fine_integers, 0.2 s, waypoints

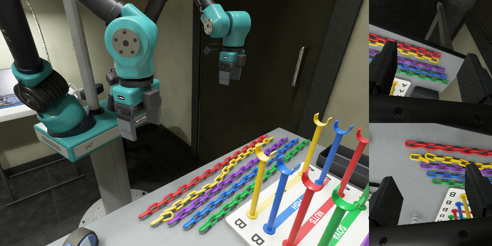R 538 -219 1029, 0 0 -100, -6 100 0, 75. L 553 236 1031, 0 0 -100, 9 100 0, 73. Camera 872 -516 1272, -51 72 -48, 82 58 0
53838,-21884,102902,953,-31394,5,7535,55306,23572,103128,-1390,-31382,5,7265

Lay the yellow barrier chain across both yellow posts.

55575,-22614,101102,4229,-31123,6,4435,59831,24444,101328,-5745,-30882,4,4365
